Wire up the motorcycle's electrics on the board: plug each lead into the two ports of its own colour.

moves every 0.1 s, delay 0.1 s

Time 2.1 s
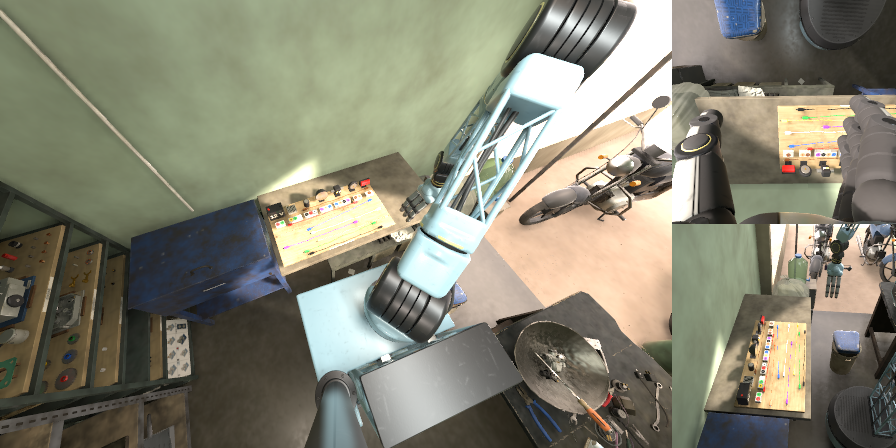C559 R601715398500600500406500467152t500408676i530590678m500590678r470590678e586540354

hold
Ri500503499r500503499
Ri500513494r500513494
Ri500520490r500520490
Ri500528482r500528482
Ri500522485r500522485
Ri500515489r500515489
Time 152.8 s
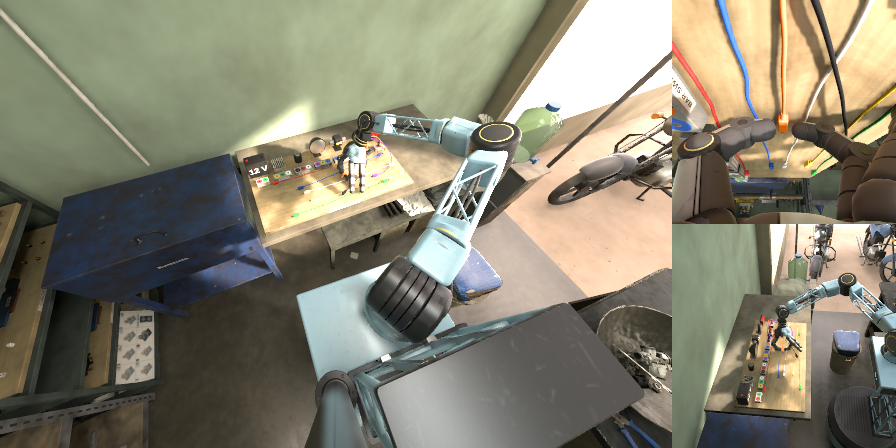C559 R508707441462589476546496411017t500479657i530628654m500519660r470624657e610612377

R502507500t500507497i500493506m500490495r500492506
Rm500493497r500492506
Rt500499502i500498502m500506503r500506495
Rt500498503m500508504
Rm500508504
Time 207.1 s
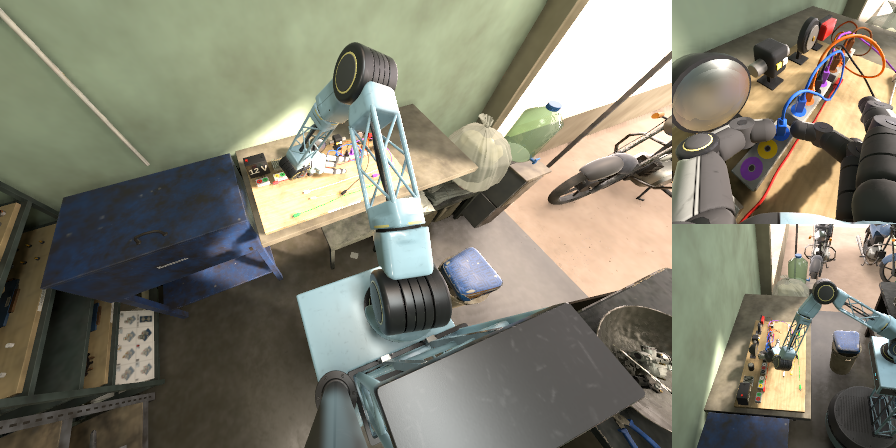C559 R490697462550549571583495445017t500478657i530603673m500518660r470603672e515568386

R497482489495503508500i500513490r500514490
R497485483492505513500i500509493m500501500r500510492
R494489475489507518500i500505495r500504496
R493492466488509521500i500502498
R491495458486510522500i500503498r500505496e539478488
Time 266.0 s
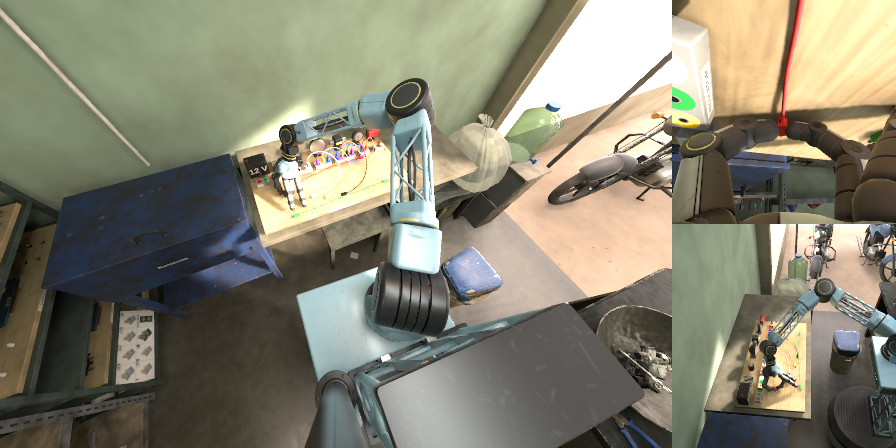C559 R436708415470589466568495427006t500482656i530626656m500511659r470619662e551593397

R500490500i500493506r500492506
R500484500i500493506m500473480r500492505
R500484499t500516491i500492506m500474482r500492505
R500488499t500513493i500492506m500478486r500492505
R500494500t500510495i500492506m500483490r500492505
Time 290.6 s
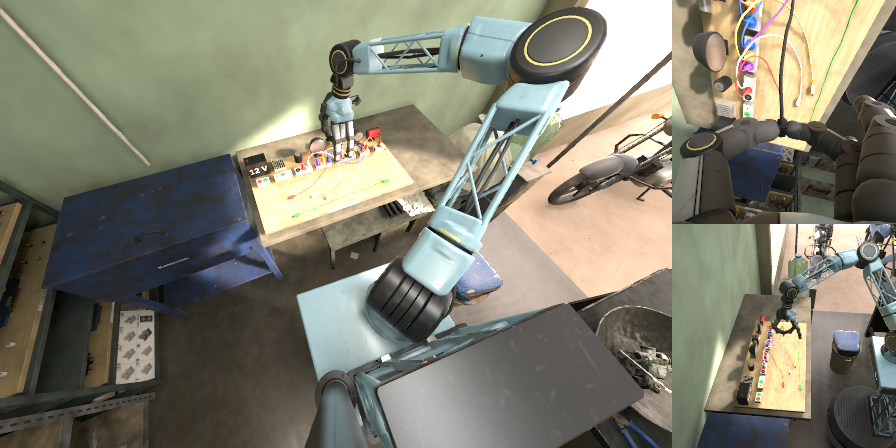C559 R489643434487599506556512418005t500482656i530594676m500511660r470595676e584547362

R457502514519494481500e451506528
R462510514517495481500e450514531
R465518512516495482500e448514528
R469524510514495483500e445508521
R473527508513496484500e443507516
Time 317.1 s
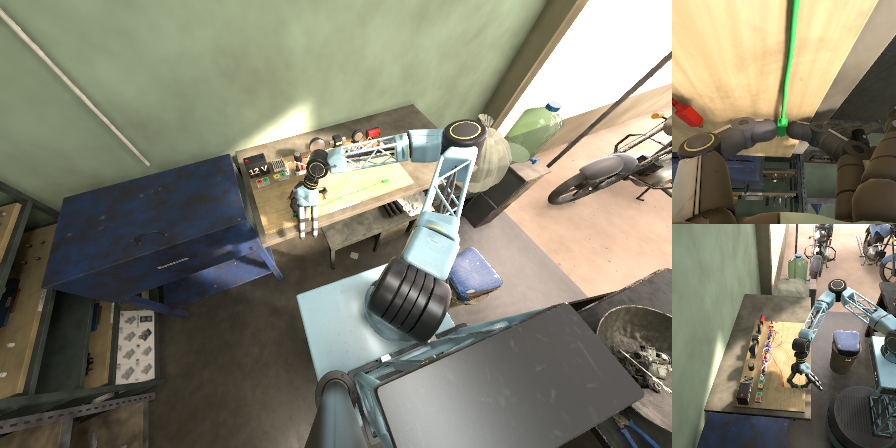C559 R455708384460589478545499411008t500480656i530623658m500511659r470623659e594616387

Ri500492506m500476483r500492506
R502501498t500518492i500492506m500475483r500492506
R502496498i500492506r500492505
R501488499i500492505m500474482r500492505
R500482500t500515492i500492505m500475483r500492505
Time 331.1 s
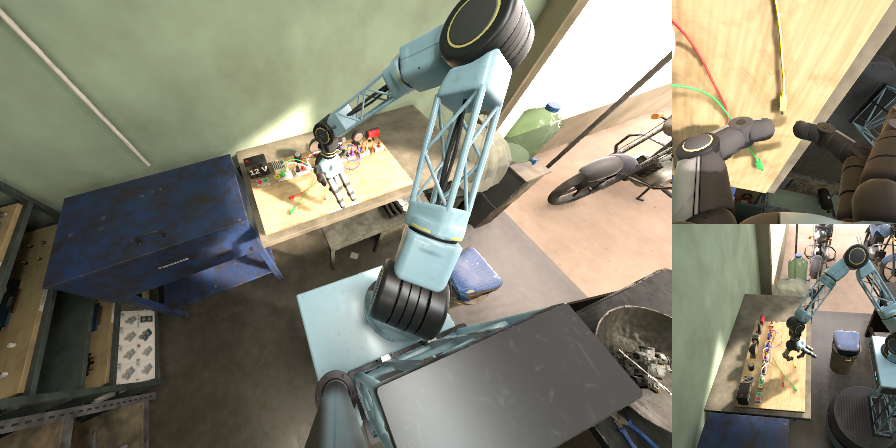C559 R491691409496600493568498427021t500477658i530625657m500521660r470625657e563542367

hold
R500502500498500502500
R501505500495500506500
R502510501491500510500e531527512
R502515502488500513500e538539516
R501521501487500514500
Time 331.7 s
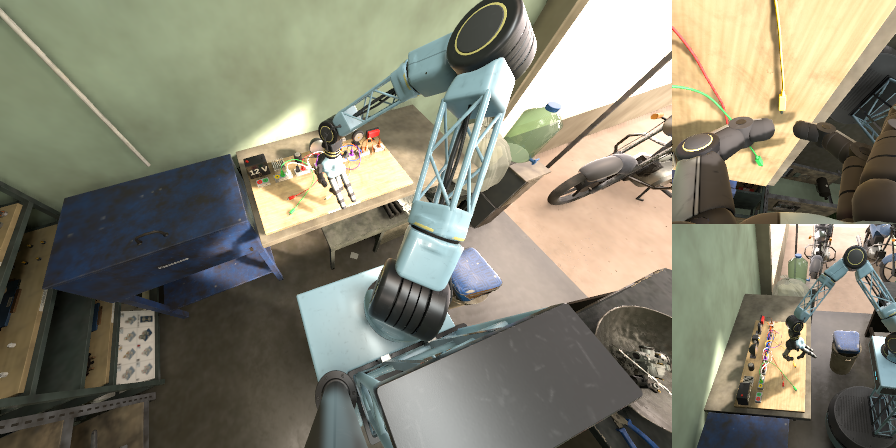C559 R491693409488598486568498427021t500477658i530625657m500521660r470625657e571549370

R502525501488500514500e537552517
R502525500491500510500e528546514
R500522500494500506500
R500517500497500503500
R500513500
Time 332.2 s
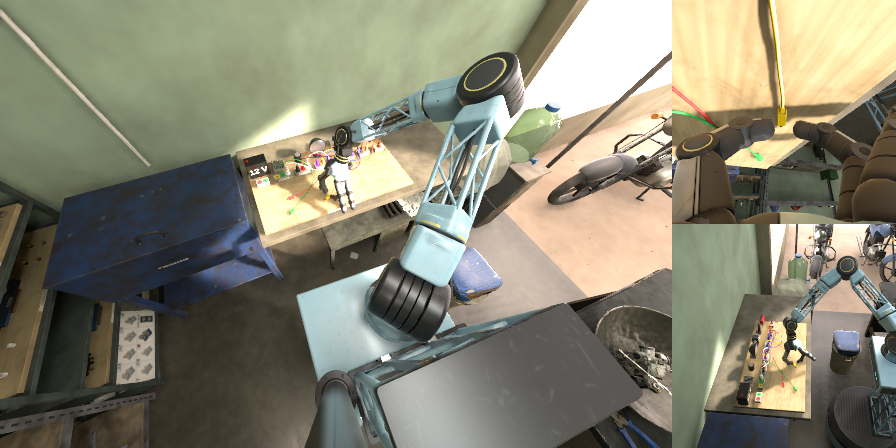C559 R491705409469590468569497427021t500477658i530625657m500521660r470625657e587573378

R500508500
R500505500
hold
R501505500500500500500
Rm500498500
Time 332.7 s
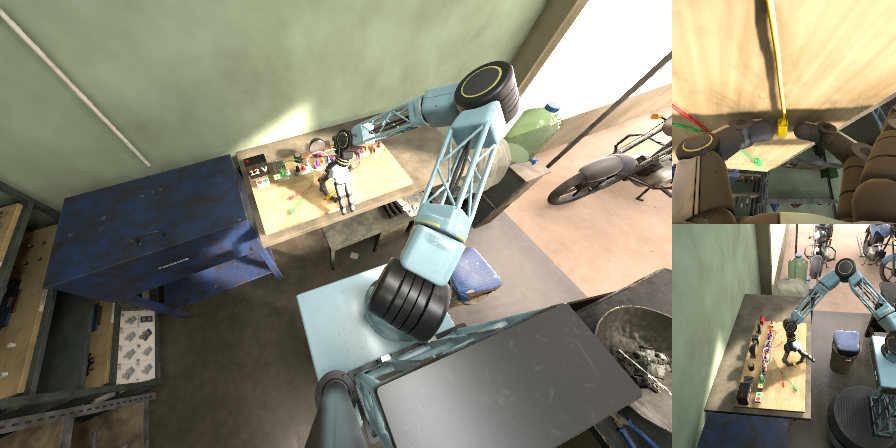C559 R491709409468589467569498427021t500478657i530625657m500521660r470625657e588576380

Rt500502500i500497502m500494498r500496503
Rt500505498i500494506m500490496r500493506
Rt500510496i500493506m500482491r500493506
Rt500516493i500492506m500477486r500492506
R502500498t500517493i500492506m500479488r500492506
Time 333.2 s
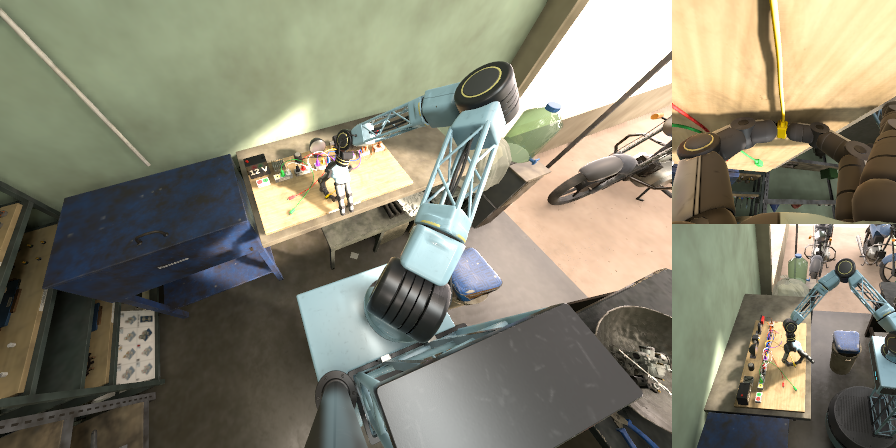C559 R491709410468589468569499427008t500481655i530619662m500512656r470618662e588577380

R502495498i500492506m500479488r500492506
R501488499t500516493i500492505m500478487r500492505
R500482500t500513494i500492505m500480488r500492505
R499483500t500509496i500492505m500485491r500492505
R500487500t500507497i500492505m500487493r500492505e506498496
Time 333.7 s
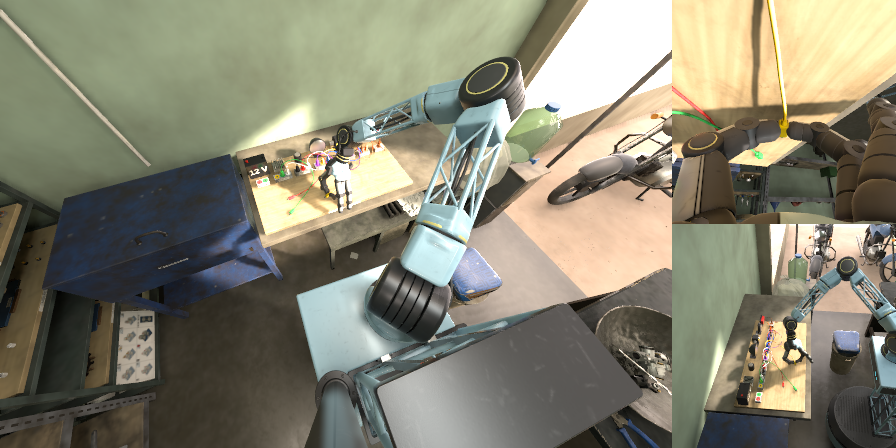C559 R491703409468589468569498427006t500484656i530607670m500513658r470606671e589574378

R500492500t500509496i500492505m500484491r500492505e507503498
Rt500511494i500494503m500481488r500495502e503502499
Rt500513493i500497501m500479486r500498501
Rt500514492m500476484
Rt500515491i500499500m500474482r500498501
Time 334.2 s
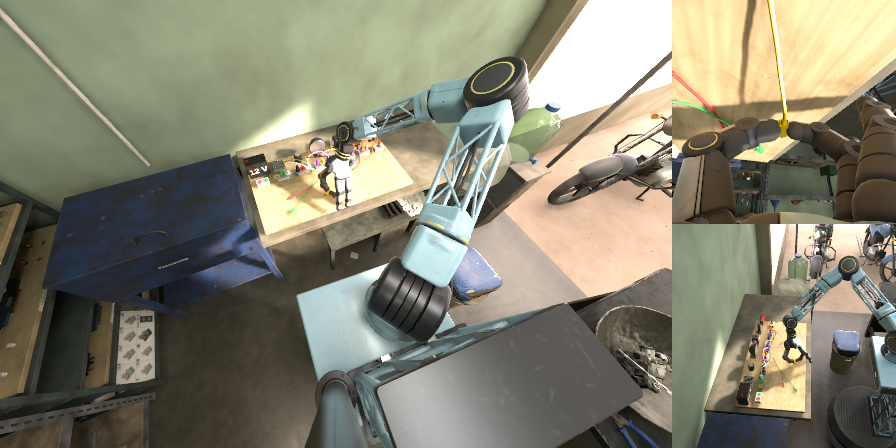C559 R491701409468589467569498427006t500484656i530597675m500513658r470598675e591573377

R500495500i500497501r500499500
R499488500t500517490m500473481
R498476500r500499500
R497463501r500498501e509490490
R494452503t500515492m500475484r500497501e510490489
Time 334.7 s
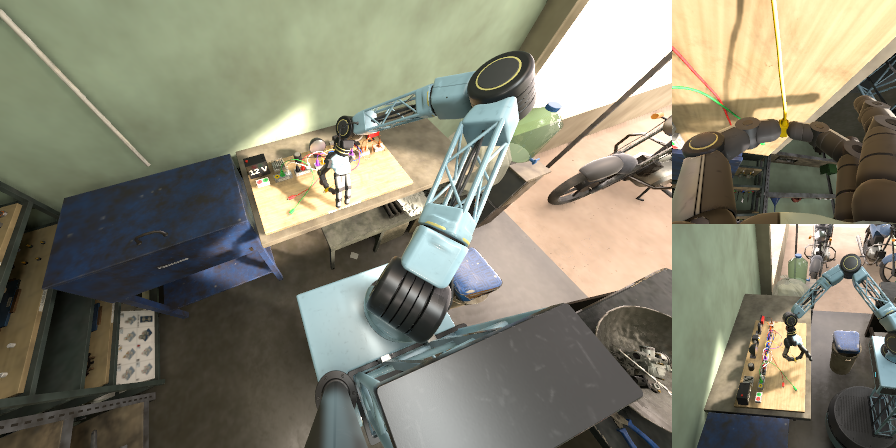C559 R490693409468589468569498427006t500484656i530595676m500513658r470597676e591570375

R491445505t500516490m500473481e505487489
R485442507500500500500t500517490e502489492
R480443509502499499500m500472480e493485495
R475446512506499496500
R468449512510498493500
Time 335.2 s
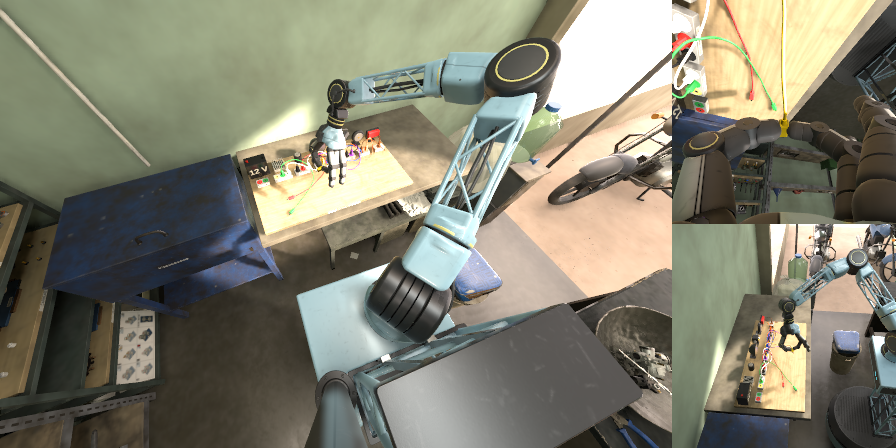C559 R483663413470591470569499428005t500484657i530595676m500513659r470594677e592563369

R462455514516497489500e457466496
R459463516521496486500e448467496
R456474518522496484500e442473500
R454484517522496483500e442488509
R457496517522497484500e446503517
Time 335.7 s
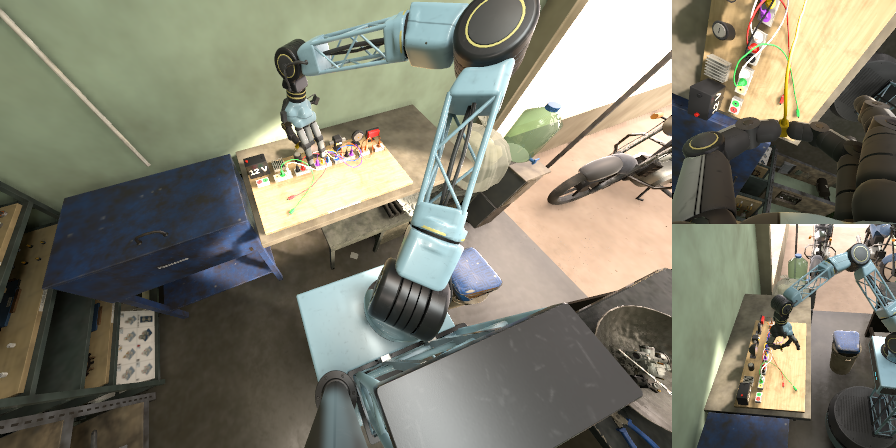C559 R462643423494600501574505433005t500484657i530595676m500513659r470594677e567545368

R461507517521497484500e448514521
R463514515520497485500e447521523
R466522513518497485500e447523521
R471527512517497486500e445519514
R474531511517497486500e442516507
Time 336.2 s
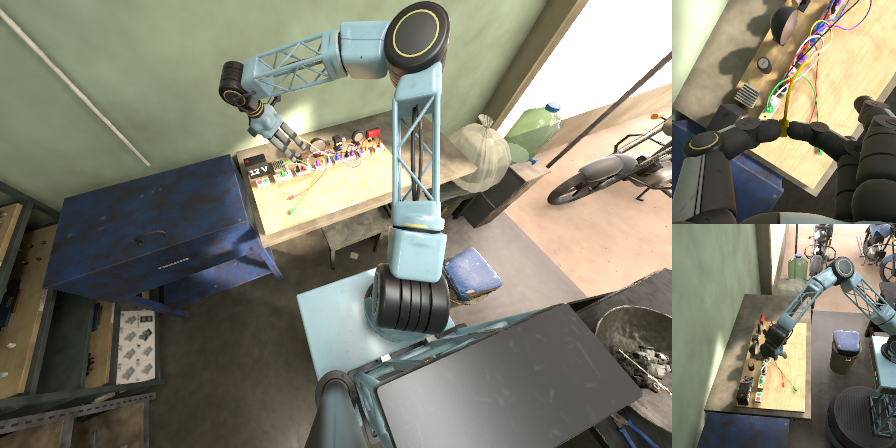C559 R443649432521591535580504440005t500484657i530595676m500513659r470594677e539553379

R476538509517497486500e440519505
R477545508516498486500e438526506
R481553507516498485500e438535506
R485560505516498485500e438543505
R489559503514498486500e445546504
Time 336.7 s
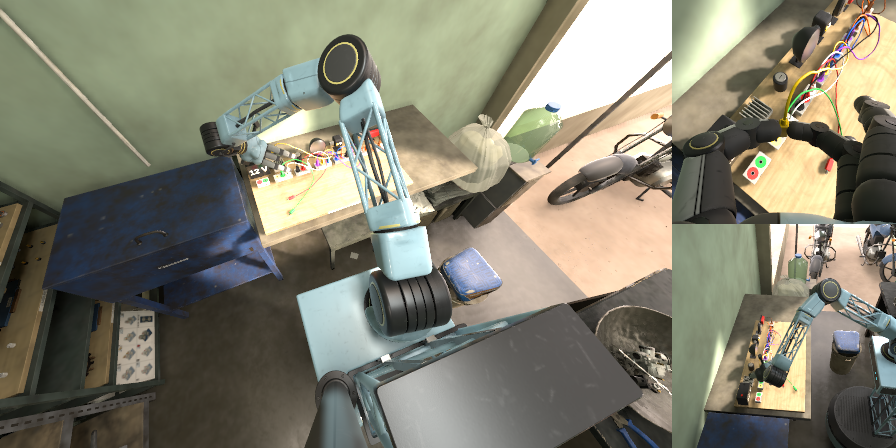C559 R431671437541569560583499444005t500484657i530595676m500513659r470594677e507565383

R493553502512498488500
R497541501509499492500
R499528500505499495500
R501514500503500497500t500516491
R502506500501500499500t500513493i500497501m500477484r500498501
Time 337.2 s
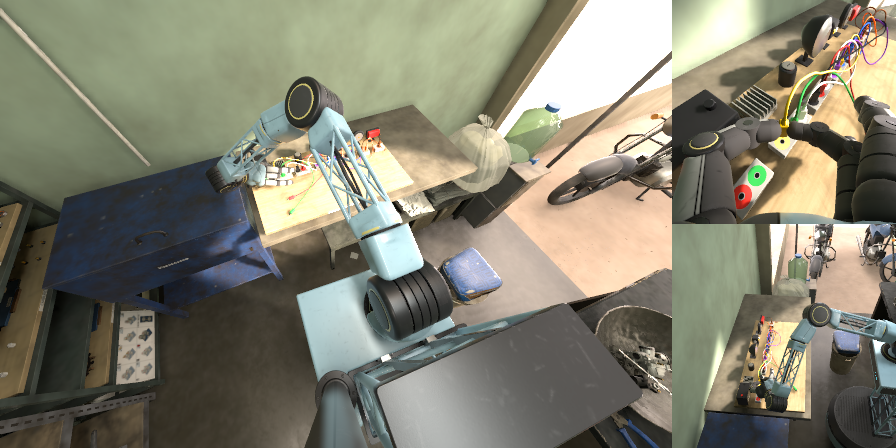C559 R428692439550551570583495445005t500484657i530595676m500513659r470594677e485585384

Rt500509495i500494502m500481488r500495502
Rt500506498i500495502m500486492
Ri500499501r500499500
R500502499t500507497i500502499r500502499
R500504499
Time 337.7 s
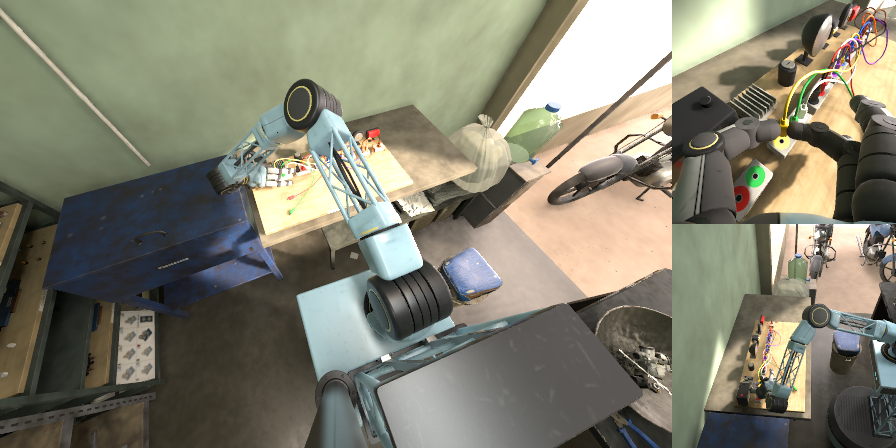C559 R429693439550550570583495445006t500484658i530591678m500513659r470590678e484586384

R500505499i500503499r500503499
R500505499
R500505499
R500505499
R500505500
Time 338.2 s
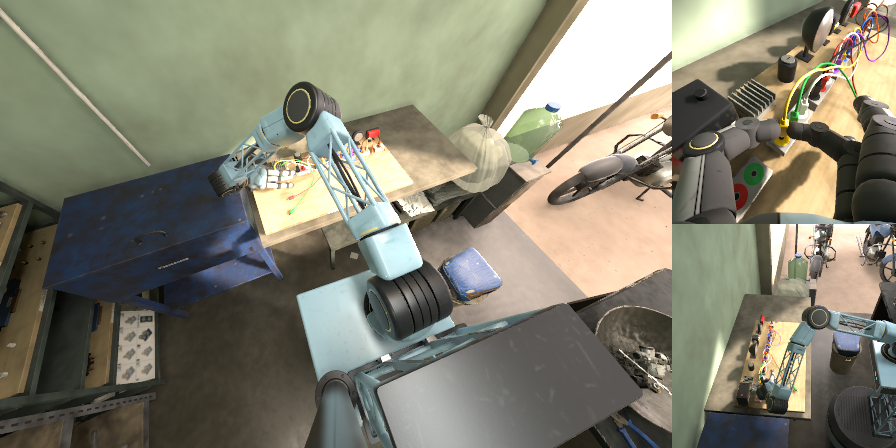C559 R429696438550550570583495445006t500484657i530594677m500513659r470593677e484588384

R500504500
R500503500
R500503500
R501503500
R500500500t500509496m500484490r500501499
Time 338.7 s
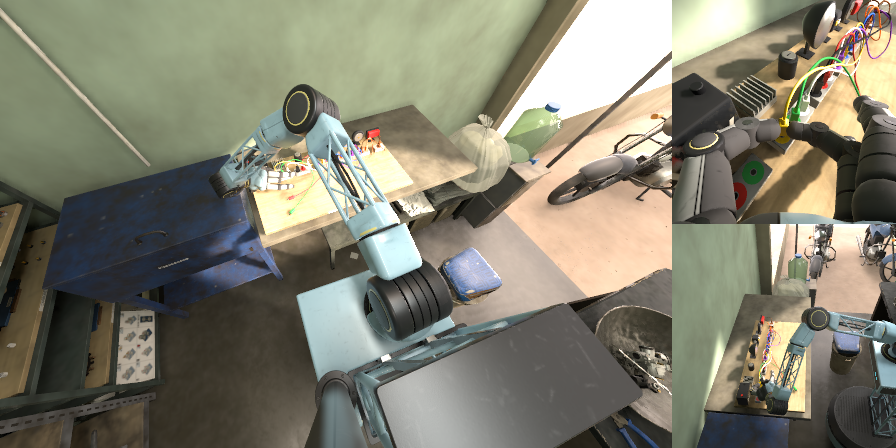C559 R428698438550550570583495445006t500484657i530594677m500513659r470593677e483589384

Rt500511495m500482489
hold
Rr500501500
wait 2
R500502500t500509495r500499501
R500504500t500507496i500499500m500485491
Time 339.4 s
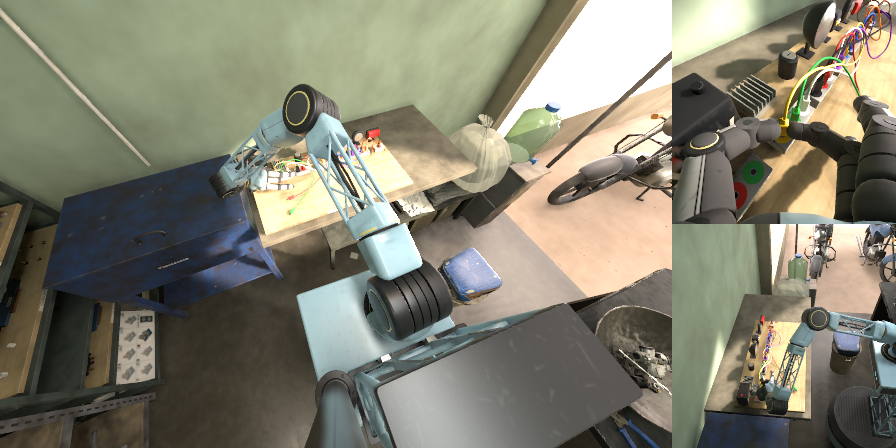C559 R428697438550550570583495445006t500484657i530594677m500513659r470595676e483589384

Rt500508496m500484490
R501503500t500510495i500500499m500481488
Rt500512493m500479486
Rt500514492m500476484
Rt500516491i500501500m500473481r500500499
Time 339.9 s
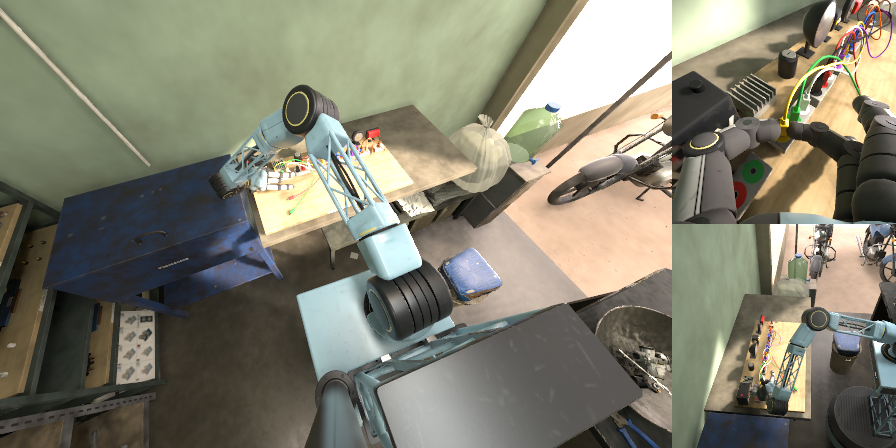C559 R428698438550550571583495445006t500484657i530593676m500513658r470594677e483589385

R500505500t500517490m500472479
R500507500
R501508500r500501500
R501509500
R501511500
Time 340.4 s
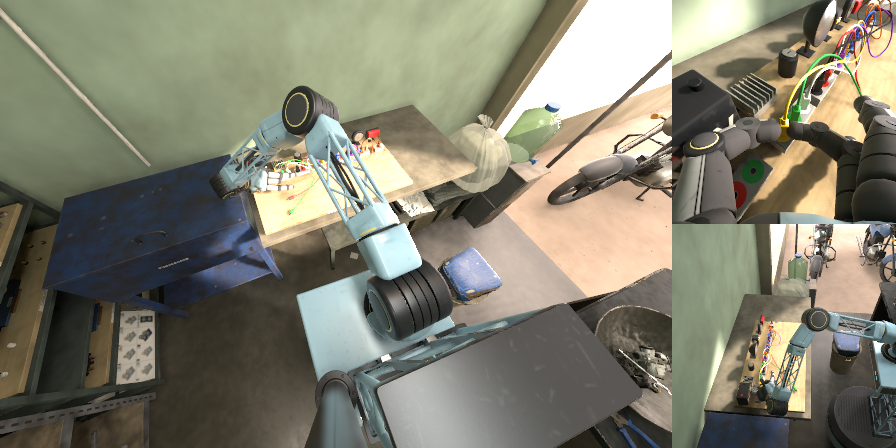C559 R428699438550550571583495445005t500484657i530594676m500513658r470594676e482590385

R501512501t500518489m500473482
R501510501
R501512500
R501514500
R501516500
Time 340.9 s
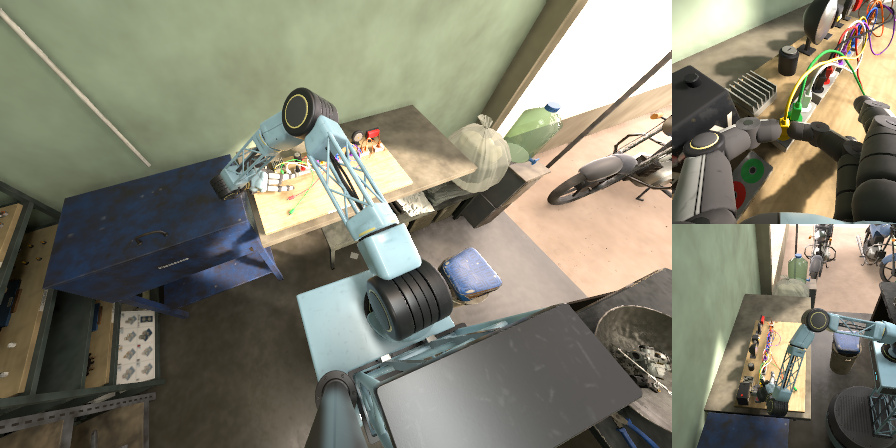C559 R428700438550550571583495445006t500485657i530594676m500513658r470595676e481592385

hold
R500501501500500500500
hold
hold
R501502501500500500500
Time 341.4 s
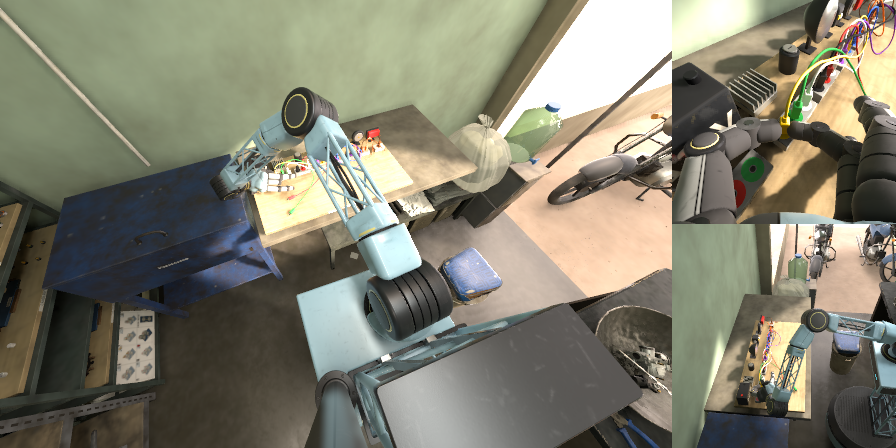C559 R428700438550550571583495445005t500485657i530594676m500513659r470595676e482591385

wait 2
R501501501
R501500501t500513492m500478487
Rt500505497m500492496
Rt500499500m500499500
R501500501m500501500
Rt500499500
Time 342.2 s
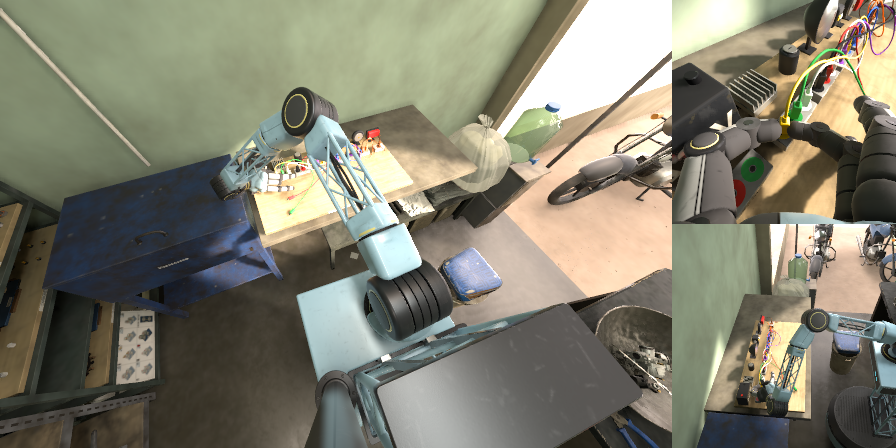C559 R428700438550550571583495445006t500485657i530594676m500514659r470595676e482591385

Rt500499500m500501500
Rt500497500m500502500
Rt500496500m500503500
Rt500496500m500503500
Rt500498500m500501500
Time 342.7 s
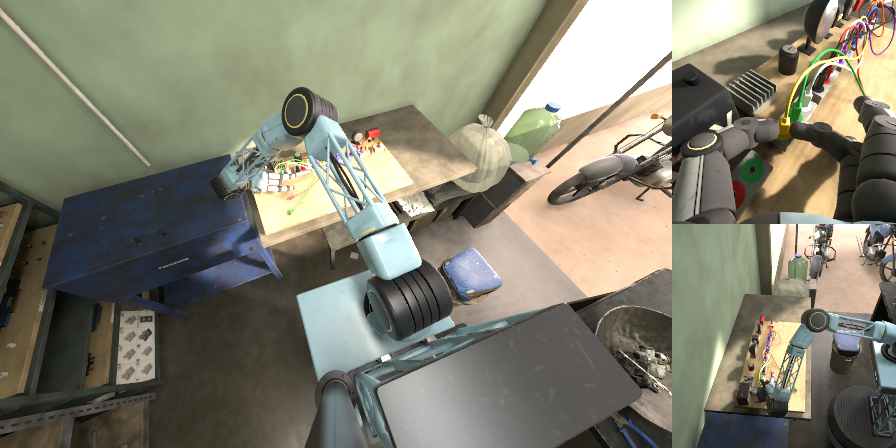C559 R428700438550550571583495445012t500482657i530594676m500517659r470595676e482591384

hold
R500497499m500499500
R499494498t500499500i500504498m500501500r500504498
R498488496i500515492r500516491
R498483494499500501500t500498501i500520489m500502501r500520489
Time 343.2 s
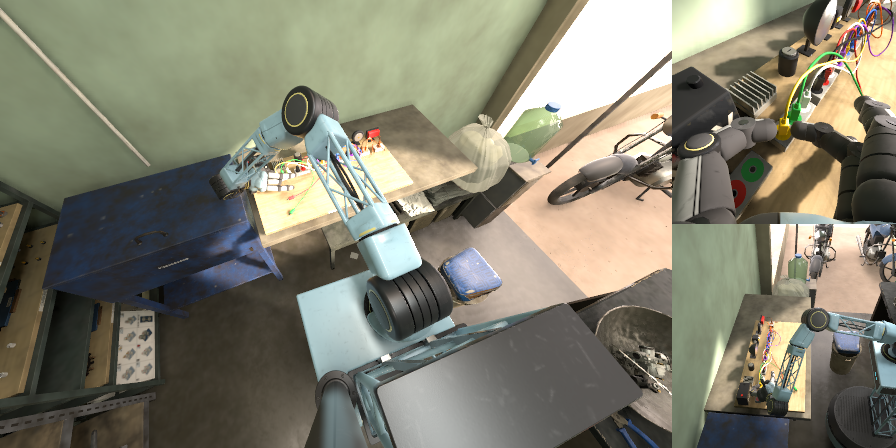C559 R428699437550550571583495445015t500479657i530596675m500518659r470596676e482590384

R500475491495500503500t500498501i500520488m500502501r500520488
R503470487490500505500i500516488r500515489
R509468480485500509500i500511491r500509492
R515472473480500512500i500507494m500501500r500506494e556465506
R522480465478500514500i500504497r500504496e563469506
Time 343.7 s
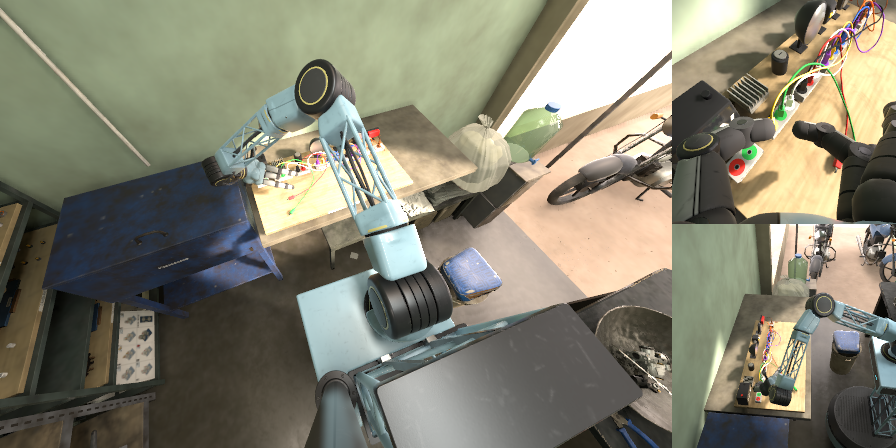C559 R430685429543566561584494446019t500478658i530622659m500520660r470621660e493576384

R526489459478500514500e559464498
R527498455478500514500e554466494
R527505453478499513500e547464487
R528512456477499514500e542465483
R526515458476500515500r500501500e541472484
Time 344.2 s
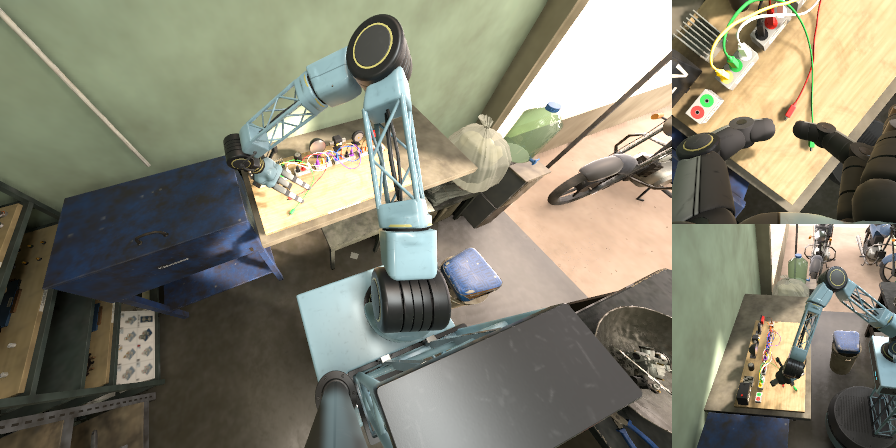C559 R443683405522593530586496449020t500477658i530624657m500521660r470624657e522557381

R522515465477500514500e545492497
R517515475479499513500e550514510
R511512485483499510500
R506507493489500507500
R502504497494500504500
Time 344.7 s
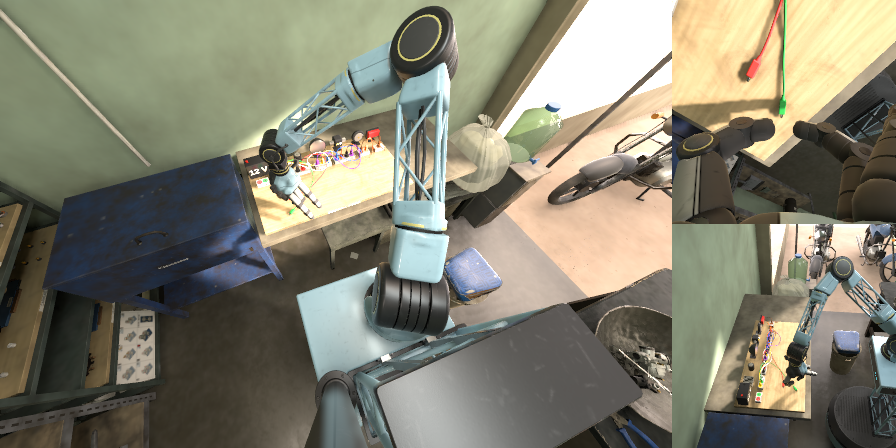C559 R451690390500600497587498451020t500477658i530624657m500521660r470625657e544554380

hold
hold
hold
R500502500497501502500
R500505500493501504500
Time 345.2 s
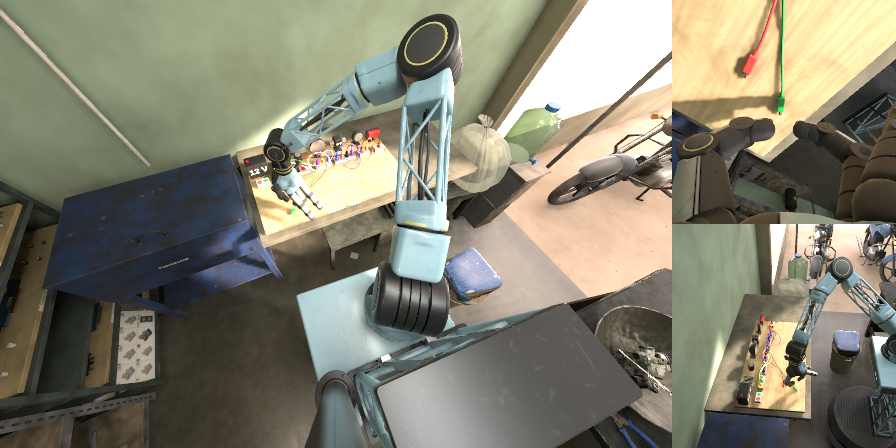C559 R452691390498600493587499451020t500477658i530624657m500521660r470625657e548557382

R500510501488501507500
R499517501484502509500
R500524501483502510500
R500527501484502510500
R499525500489502507500
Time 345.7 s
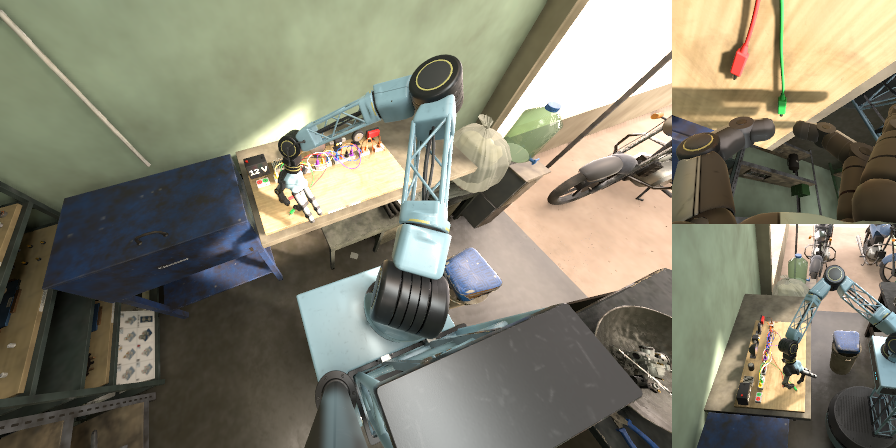C559 R451700389483593468586498449020t500477658i530624657m500521660r470625657e561577390

R500521500494501504500
R499516499497500502500
R500511500
R500507500
R501505500
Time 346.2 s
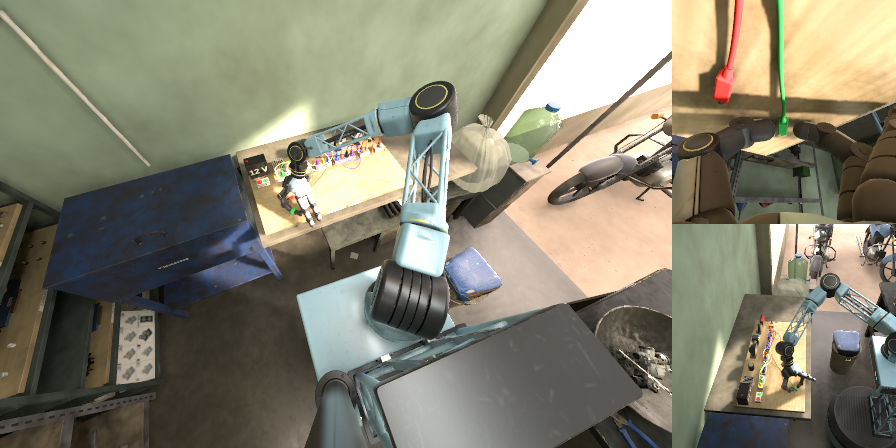C559 R450708389477589460585499448020t500478657i530624657m500521660r470625657e566594394

Rt500499501
hold
Rt500499502
hold
Rt500500502m500499501
Rt500503501m500496501
hold
Rt500504501
Rm500495500
Rt500503501
Rm500495500
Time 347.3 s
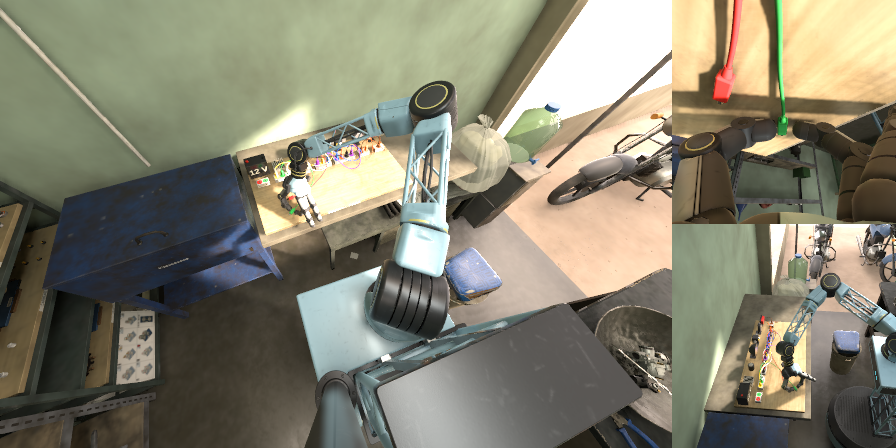C559 R451708389477589461585499448017t500480657i530624657m500520660r470625657e566594394

Rt500503501m500495501
hold
Rm500495501
Rt500503501m500495500
Rm500494500
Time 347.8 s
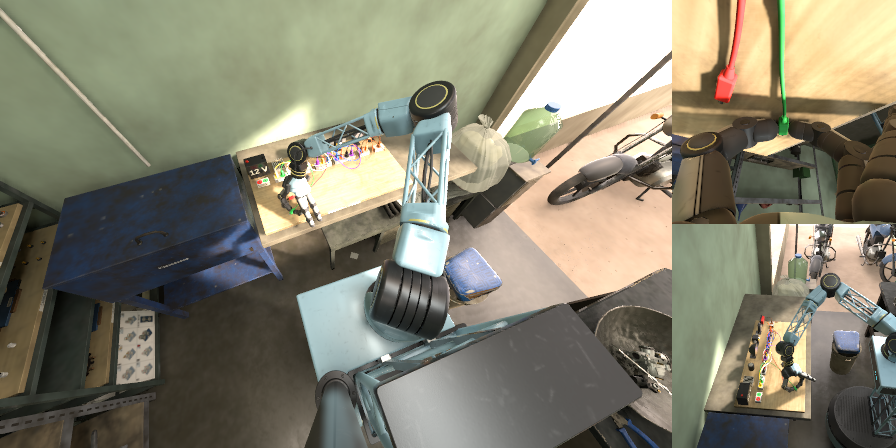C559 R450708389477589461586499448011t500481658i530624657m500515660r470625657e566594394

Rt500502499m500495497
Rt500509495i500496503m500484491r500496503
Rt500516491i500493506m500475483r500493506
Rt500517490i500493506m500474481r500493506
Rt500518491i500492506m500474482r500492506
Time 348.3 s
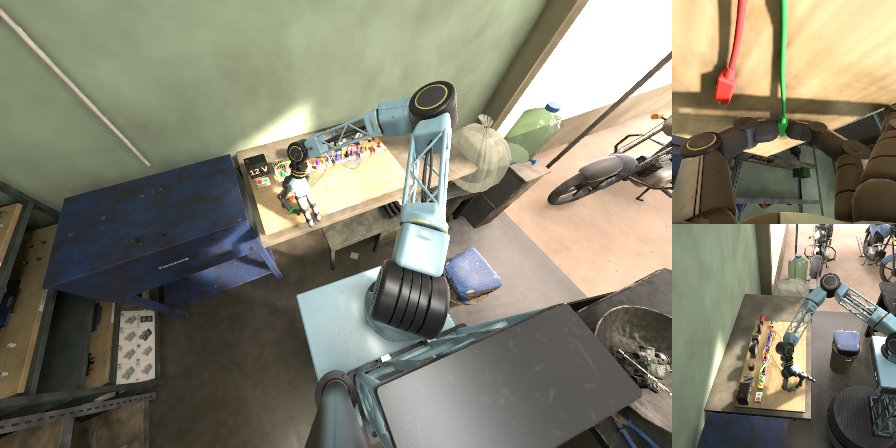C559 R450709389477589461586499448006t500482656i530620661m500511659r470620661e566594394

R502500500i500492506r500492506
R502495500i500492506r500492506
R501487499i500492505m500473481r500492505
R500482500i500492505r500492505
R500484500t500515491i500492505m500474482r500492505
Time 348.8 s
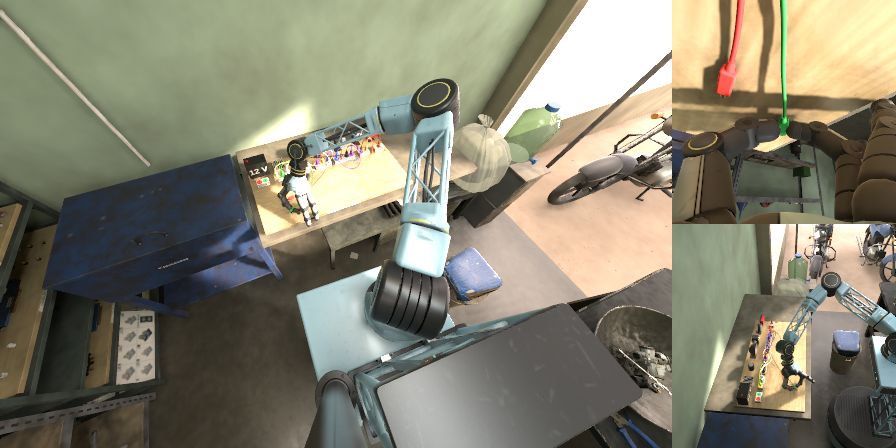C559 R451705389477589461585499448005t500484657i530609669m500512660r470608669e567592393

R500489500t500512493i500492505m500479486r500492505
R500494500t500509495i500492505m500483490r500492505
Rt500507497i500493504m500487493r500495503
Ri500496502r500499500
Ri500499500m500487492r500502499
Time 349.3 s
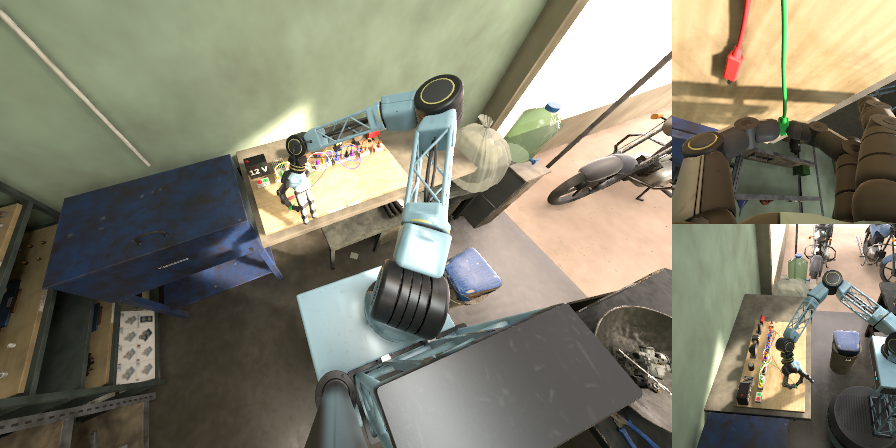C559 R451701389477589461585499448006t500483657i530599675m500512660r470598676e568589392

R500499500
R499496500503500498500i500500499r500499500
R497491502506500496500i500498500r500500499
R493485505511500493500t500508495i500497501m500485491
R490480509516500489500t500507496m500487492r500498500
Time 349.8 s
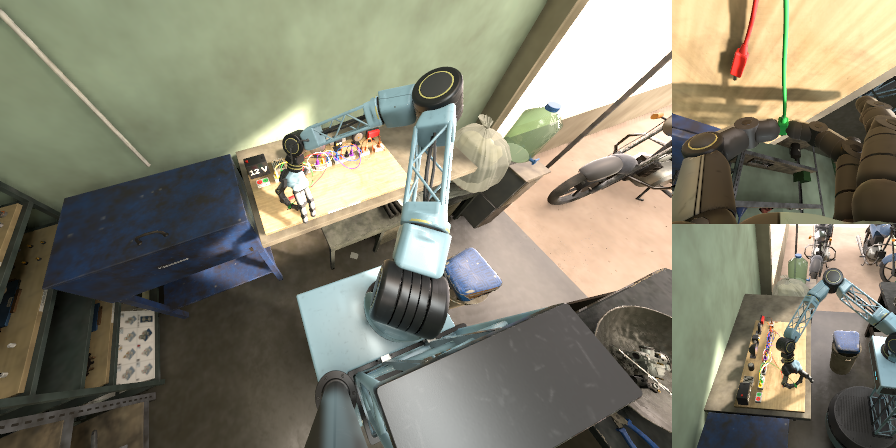C559 R450698390481592466585498448006t500483657i530596675m500512660r470599675e565584392

R484476514519499486500t500508495m500485491r500495502e453457489
R478476520522499485500t500509495e447465489
R474479528524500484500t500511494m500481488e443478493
R470481531524500484500t500513493m500478486e443498500
R468486533523499485500t500515491m500476483e444509503
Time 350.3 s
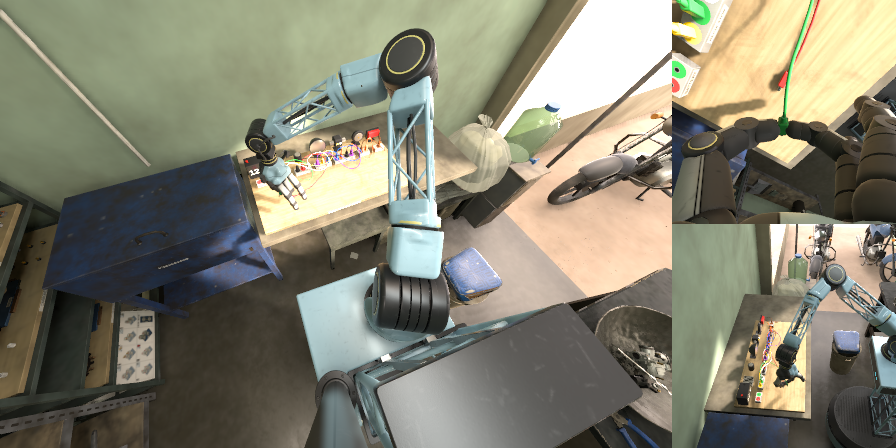C559 R439685404510599508585496447006t500483657i530595676m500512660r470595676e535565387

R471492533522499486500t500516490m500474481e440505498
R472497531521500487500t500517490m500472480e437502492
R473500529521500487500e436504489
R474504528521500487500
R476510526521499487500
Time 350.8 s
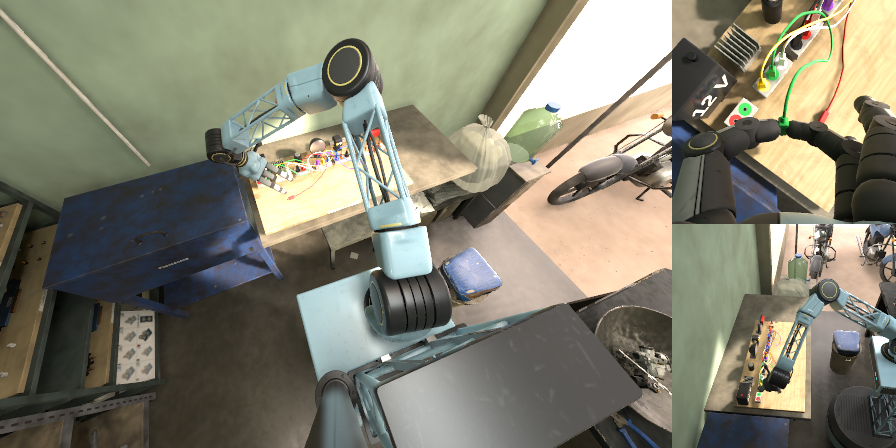C559 R425683420531586540584494446005t500484657i530595676m500512660r470595676e509568385

R479515523522499486500
R483519519522499486500
R486521514521499487500
R492519509517499490500
R496515504511499494500
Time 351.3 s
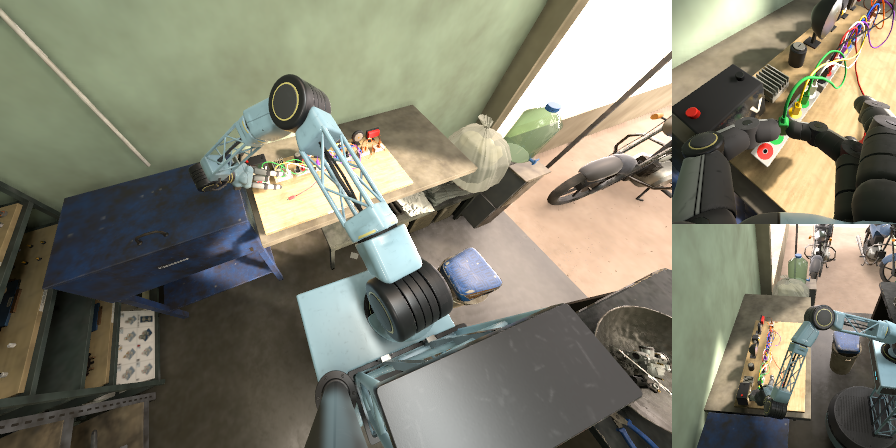C559 R416692432549555568583494445005t500484657i530595676m500512660r470595676e474583377

R499509501506500497500t500515491i500499500m500474482
R501504500503500498500t500513492m500477484r500499501
Rt500510494i500495502m500482488r500495502
R501500500t500507497i500496502m500487492
Ri500499501r500498501
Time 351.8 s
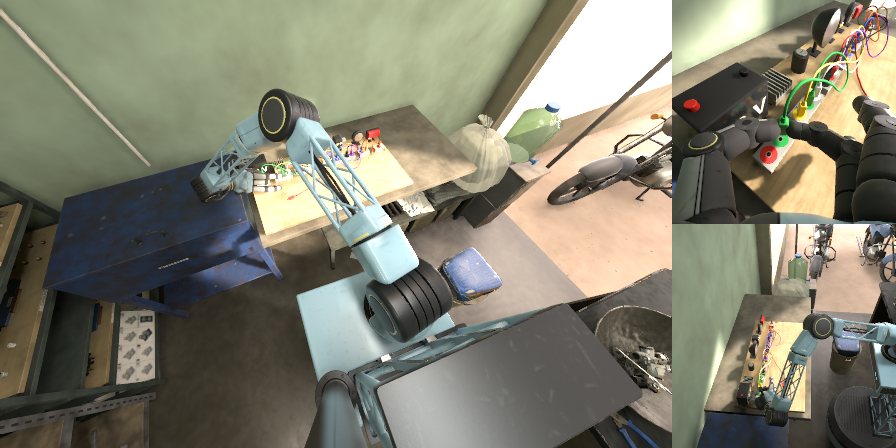C559 R415694432550549571583495445005t500483657i530592677m500512660r470592677e470586376

R500502500i500502499r500502499
R500503500
R500504500
R500505500
R500505500
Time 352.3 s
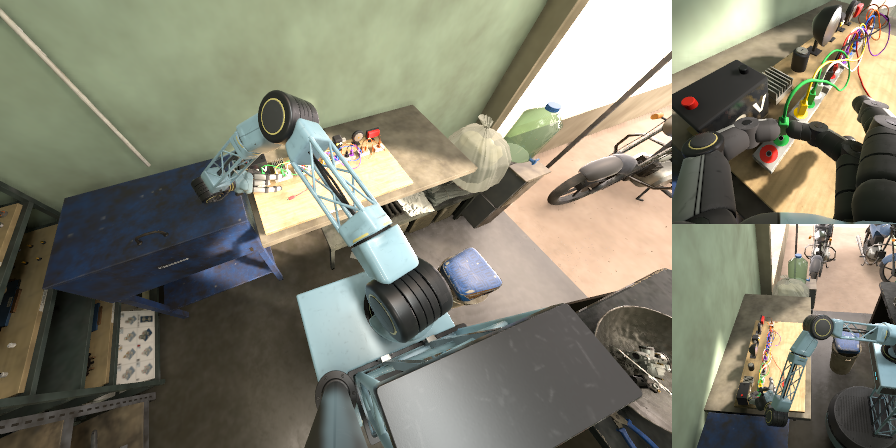C559 R415695432550549571583495445006t500483657i530593677m500512660r470593677e469587376

R500505500
R500504500
R500504500
R500504500
R500503501t500507496i500501500m500486492r500501500
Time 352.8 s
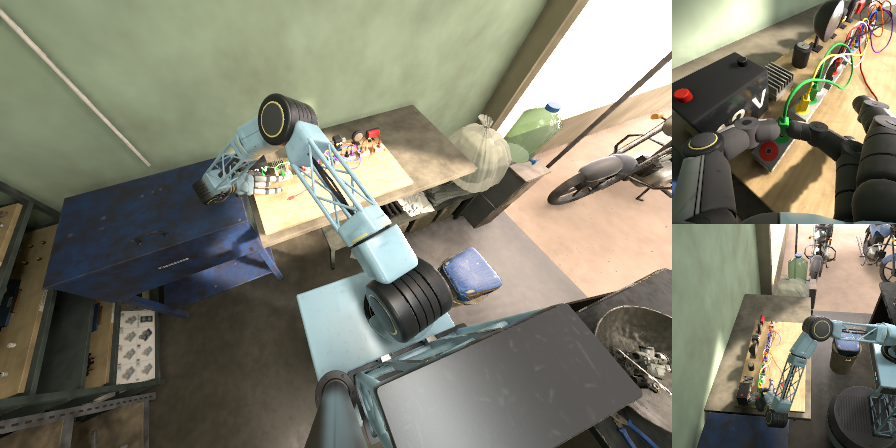C559 R415698432550549571583495445006t500483657i530593677m500512660r470593677e469589376

R501502501
R501502501
R501503501
R501504500t500509495m500483490
R500499500t500511494m500480487
